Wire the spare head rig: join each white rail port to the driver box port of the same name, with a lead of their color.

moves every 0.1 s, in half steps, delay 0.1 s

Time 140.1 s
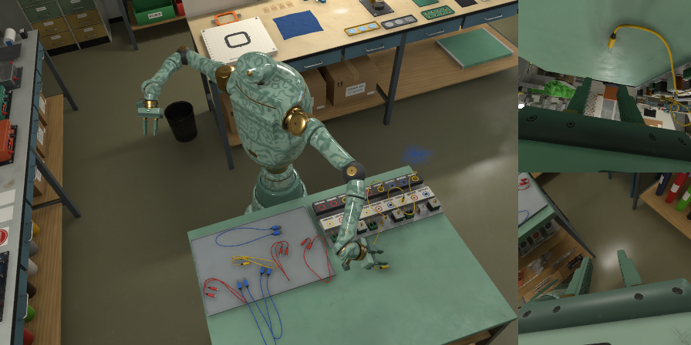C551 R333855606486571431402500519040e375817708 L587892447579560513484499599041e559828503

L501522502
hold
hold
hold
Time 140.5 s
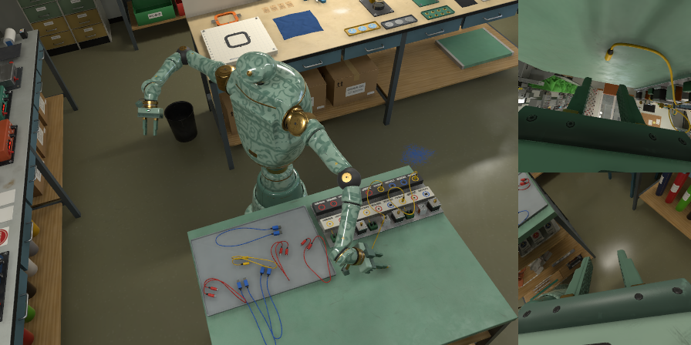C551 R333855607486571431402500519040e375817708 L588898447581557514483500599041e556832502

hold
hold
L506512499500500500478
L513524500
L516538500
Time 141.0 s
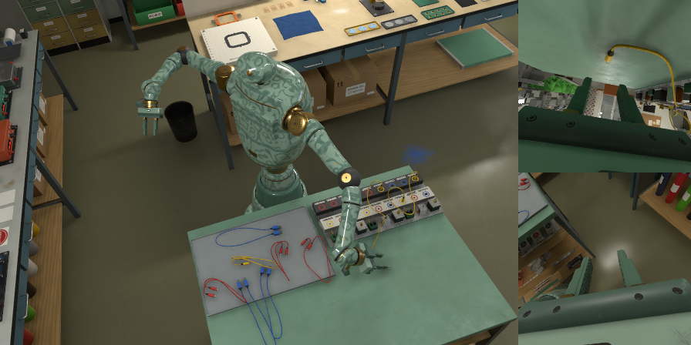C551 R333855607486571431402500519040e375817708 L588899447581557514483500599026e556833502

L513544500501502502500
L507542501
L503536501
L500530500
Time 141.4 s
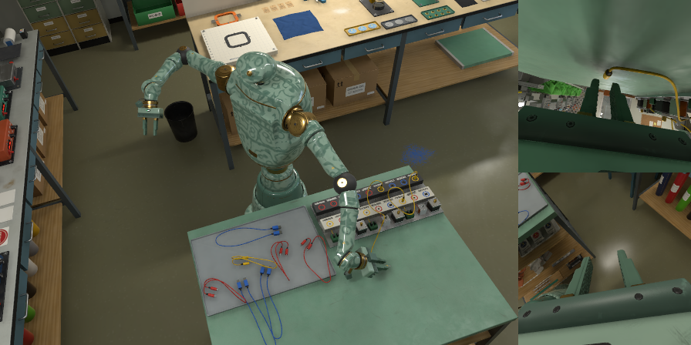C551 R333855607486571431402500519040e375817708 L591908447581558514484499599019e552839502

L500522500
hold
L500506500
hold
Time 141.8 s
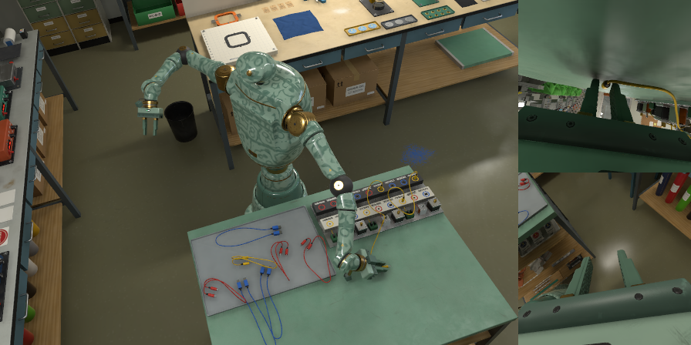C551 R333855607486571430402500519040e375817708 L591911447581557513484500599018e549842501

hold
L500502500500500500482
L500500500
hold
L501500502
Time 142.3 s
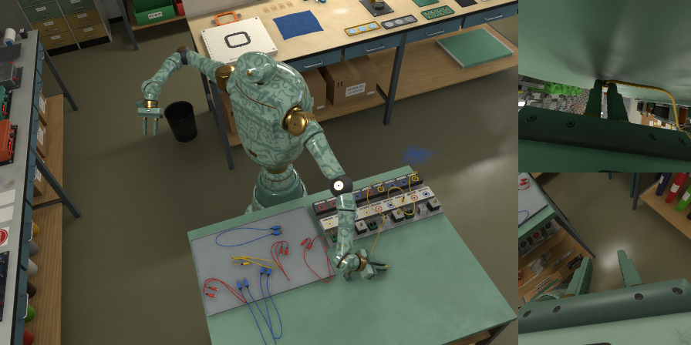C551 R333855607486571431402500519040e375817708 L591911447581557513484500599010e549842501

hold
hold
hold
hold
L501482502
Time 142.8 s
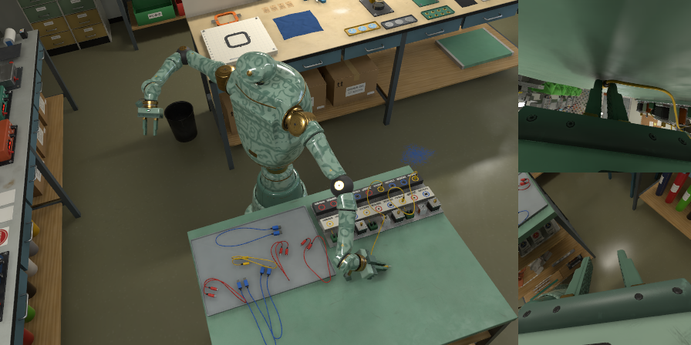C551 R333855607486571431402500519040e375817708 L591911447581557513484500599010e549842501

L500464500
L498440501495498503500
L493422499490498507500
L484402500473494517500
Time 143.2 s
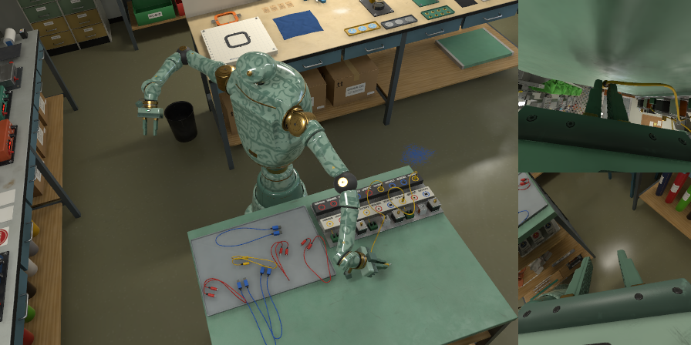C551 R333855606486571431402500519040e375817708 L590905447581558513484501599010e554836502

L472390499455488526500
L454388500445482537500
L436396500441478546500e558400557
L417418502439474551500e550426559
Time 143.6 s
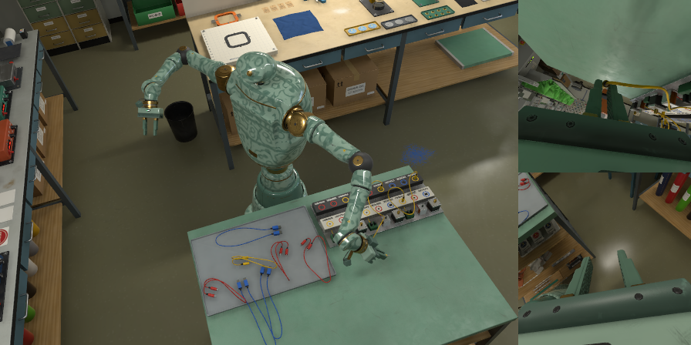C551 R333855607486571431402500519040e375817708 L585883446569572499475525594010e568814509

L402442503444470555500
L388466503448470560500
L380482505454468561500
L376492506458468566500
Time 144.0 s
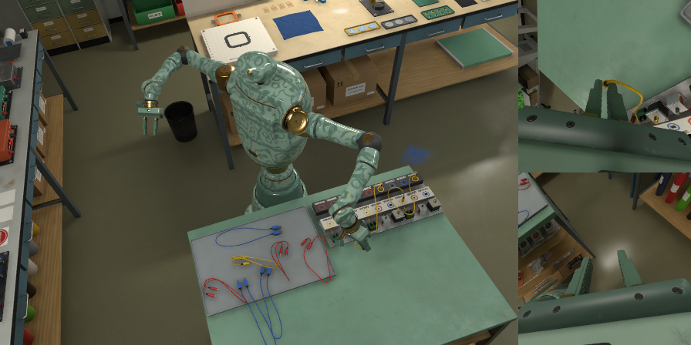C551 R333855607486571431402500519040e375816708 L565870447541588476445545570010e576802520

L371498506464468567500
L368498508469470569500e513512516
L371498508476472565500
L384496508484478554500
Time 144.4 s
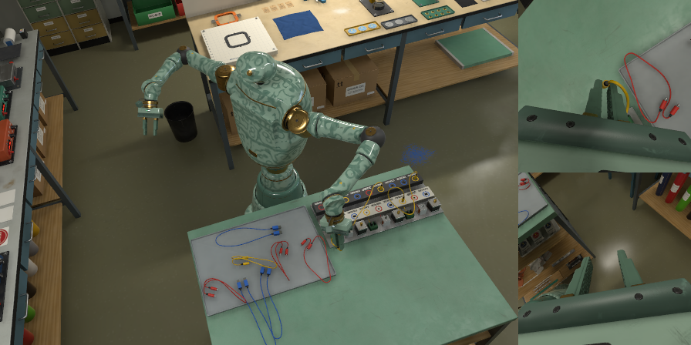C551 R333855607486571431402500519040e375816708 L539869448508590457414528543010e579801525

L402498507489484542500
L429498504493490529500
L450498504495494521500
L470496500
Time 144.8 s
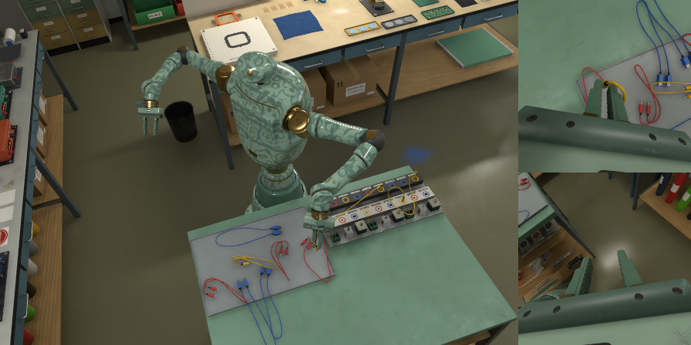C551 R333855607486571431402500519040e375817708 L520869449487585448405504530010e579804524

L484496495
hold
hold
hold
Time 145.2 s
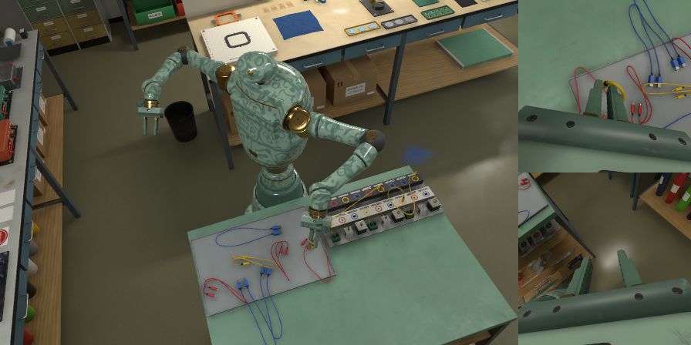C551 R334855607486571430402500519040e375816708 L517869450484584448405501530010e579804523

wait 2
B500498507
B500494519
B500488534
B500484547
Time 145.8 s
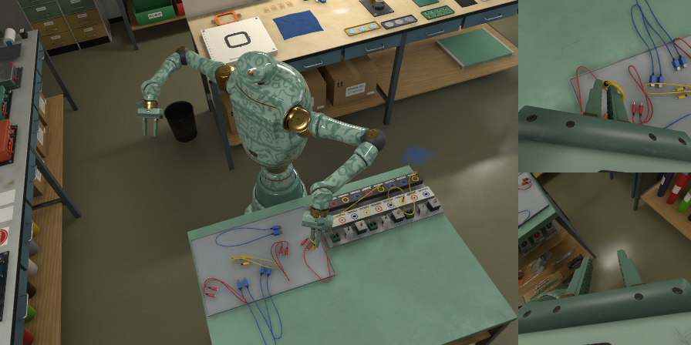C551 R333855604488571430401500517040e372816706 L520869451485584447404500528010e580804526

B499481559
B499478568
B500475574
B501474578
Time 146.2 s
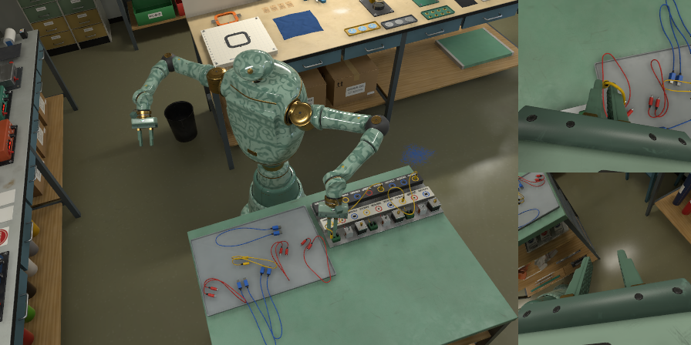C551 R332855586499571429400500501040e354816693 L540869464494584445401500512010e588805548

B501474578
B500475575
B500477570
B500480562
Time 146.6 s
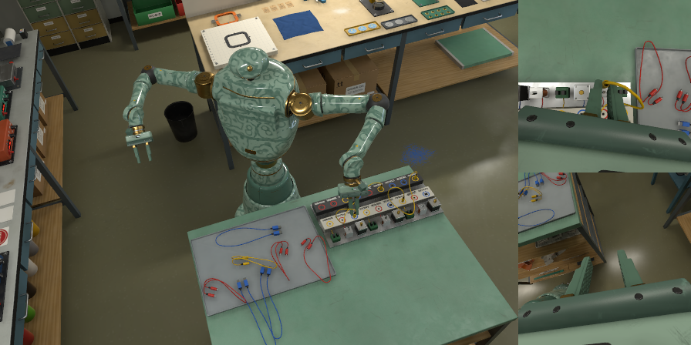C551 R335855560515571431402500479040e333816670 L565868488506583445401500489010e594805580

B500483551
B500487540
B500491526
B500496512
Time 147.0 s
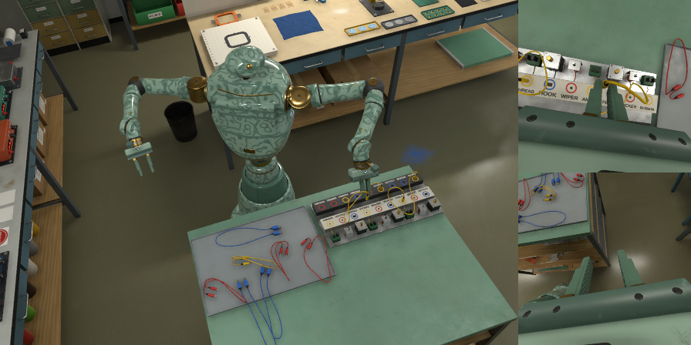C551 R341855543526571434407500464040e322816651 L579868507514583447403500474010e593805603

hold
hold
hold
hold
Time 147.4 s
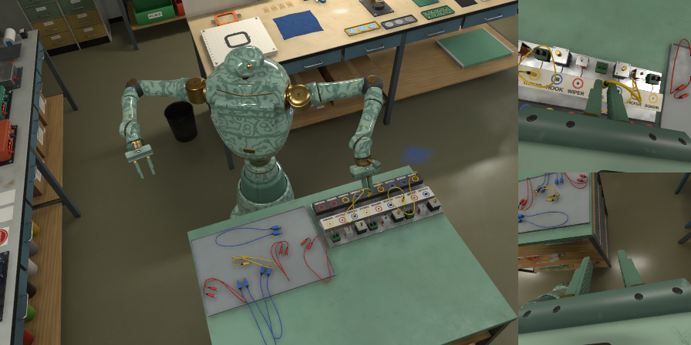C551 R342855541527571435408500462040e321816649 L581869510516584447404500472010e593805606

L502512499
L505530497
L504554498
L500572500
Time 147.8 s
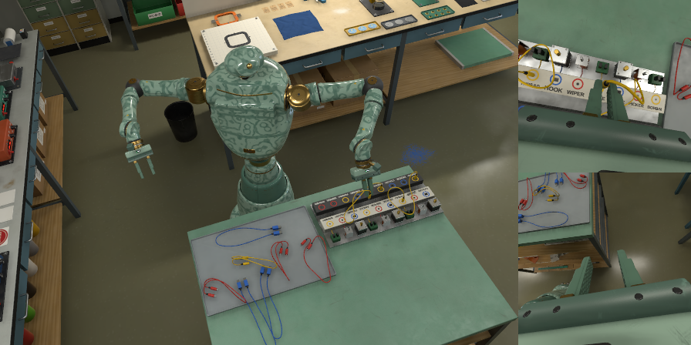C551 R342855541527571435408500462040e321816649 L582873510516583447404500472010e593805605

L500578500
L500574500
L499560503
L499540503
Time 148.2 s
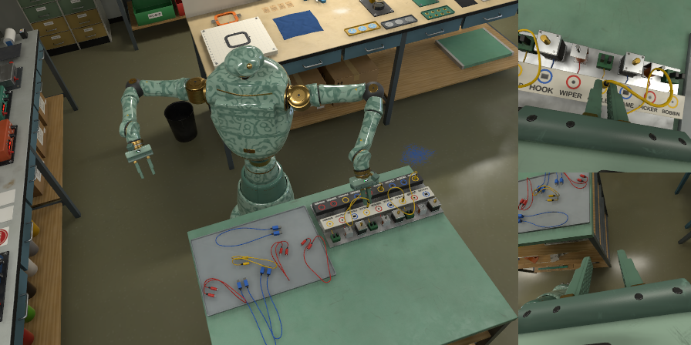C551 R342855541527571435408500462040e321816649 L582889509516584447404500472010e593809600

L499520503
hold
hold
hold
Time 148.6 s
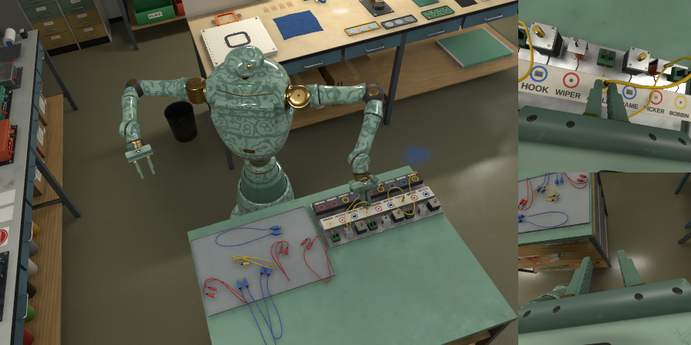C551 R342855541527571435408500462040e321816649 L582893510516583447404500472010e593810598

hold
hold
L502498499
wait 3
L499506503497500499500
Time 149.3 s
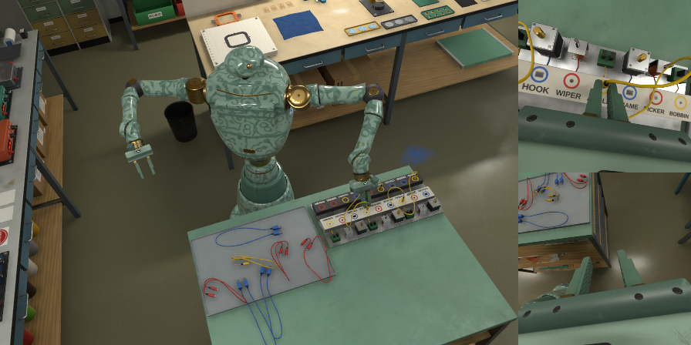C551 R342855541527571435408500462040e321816649 L582892509516583447404500472010e593810598

L500512504495500498500
L499514503495500498500
L500514500495500498500
L500512500
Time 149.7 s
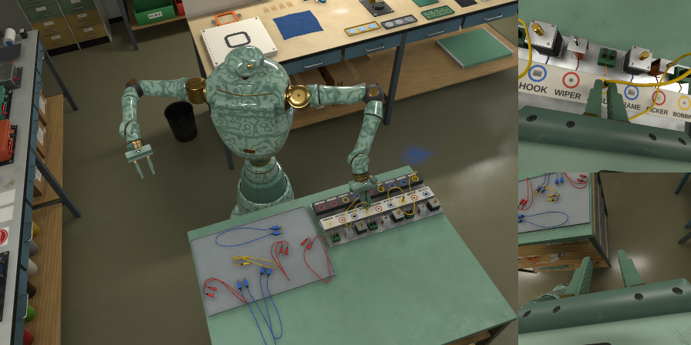C551 R342855541527571435408500462040e321816649 L582895510517582445404500472010e593811598

L501510502
L501510502
L500510500
hold
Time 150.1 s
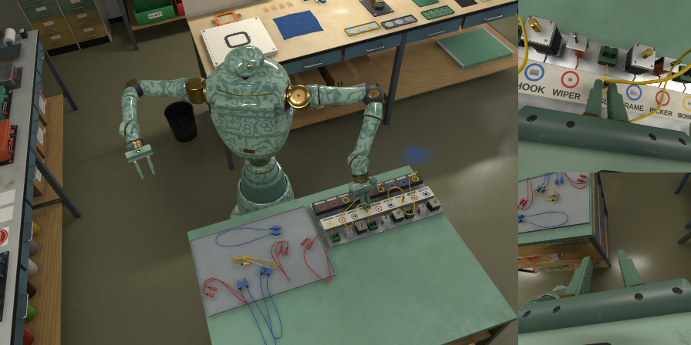C551 R342855541527571435408500462040e321816649 L582897510517581444404500472010e593812597

hold
hold
hold
hold
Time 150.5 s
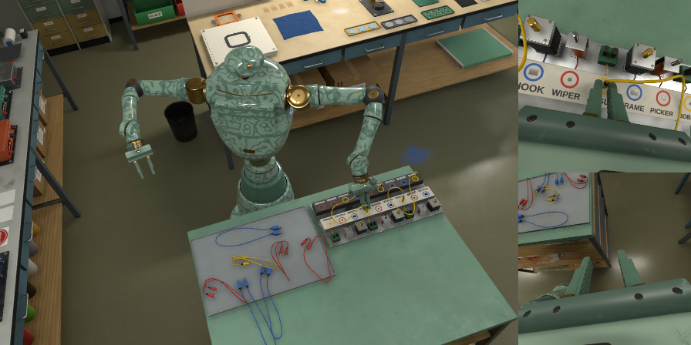C551 R342855541527571435408500462040e321816649 L582897510517581444404501472010e593812597

hold
L501508502
L501512502503500501500
L501520502
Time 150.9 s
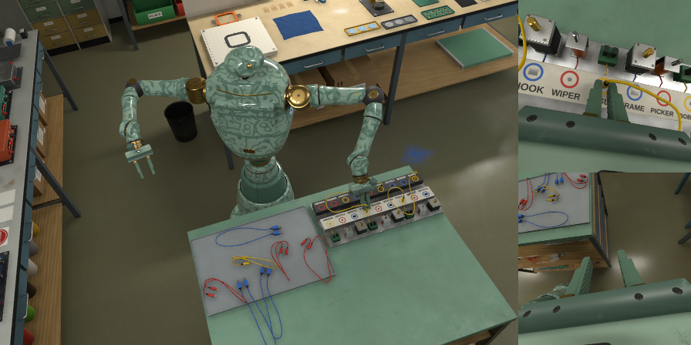C551 R342855541527571434408500462040e321816649 L582898510517581443404500472010e593812597

L500522500504500500500
L501524502505500502500
L501524502
L501518502
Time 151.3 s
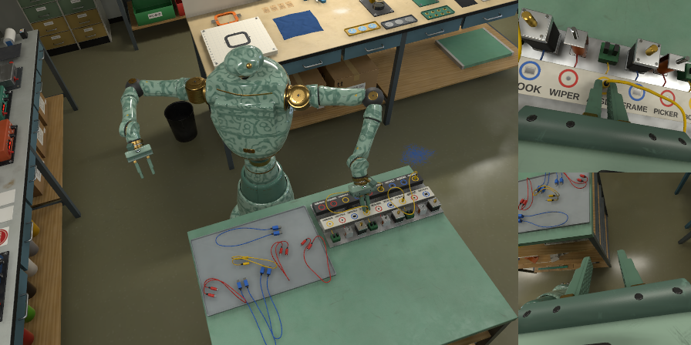C551 R342855541527571434408500462040e321816649 L582900510517581444404501472010e593813595

hold
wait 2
L501510502503500501500
L499504503502500499500
L499498503500500500500
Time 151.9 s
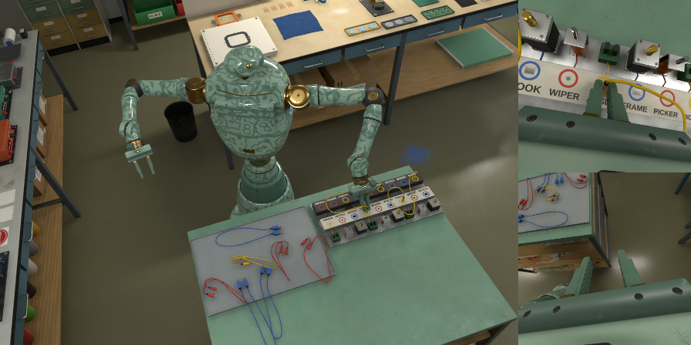C551 R342855541527571434408500462040e321817649 L582900510517581444404501472010e593813595

L499496503
hold
hold
R513504491500494500500 L501496502500500500530
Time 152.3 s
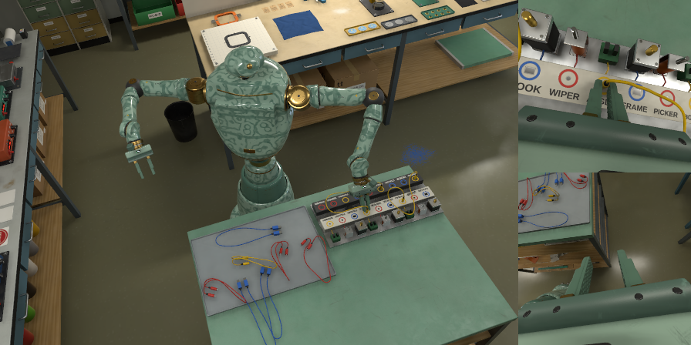C551 R342855541527571435408500462040e321817649 L582900510517581444404501472010e593813596

R528508476500488500500 L501498502
R546514459501476497500
R560520447500466496500 L499498503
R577524436496452493500 L497486506
